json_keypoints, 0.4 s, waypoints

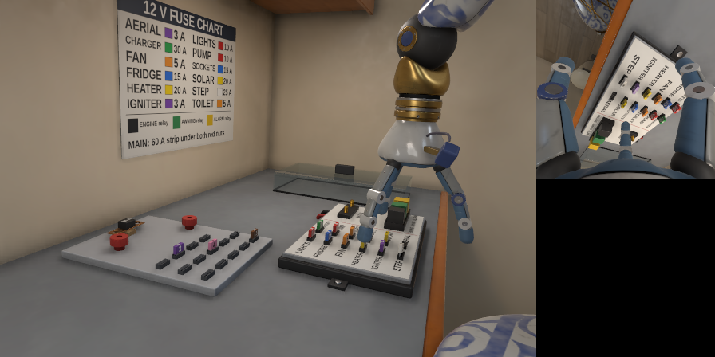R 334 -118 79, 0 0 -100, 97 26 0, 142, tips 0 -83 147, 70 41 147, -71 41 146. Base. Camera 145 435 254, 61 -76 -21, -77 -63 5
{"arm": {"points": [333.6, -117.1, 199.1, 255.7, -138.4, 78.9, 412.4, -96.9, 79.3], "thumb": [0.0, -82.8, 146.6], "index": [70.3, 40.6, 146.6], "middle": [-70.6, 40.7, 146.5]}, "base": [0.0, 0.0, 0.000]}

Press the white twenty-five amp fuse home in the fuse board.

{"arm": {"points": [333.5, -117.4, 199.2, 268.4, -135.3, 79.0, 399.5, -100.6, 79.4], "thumb": [0.0, -65.9, 146.9], "index": [56.0, 32.3, 147.0], "middle": [-55.0, 31.9, 146.8]}, "base": [0.1, -0.3, 0.000]}
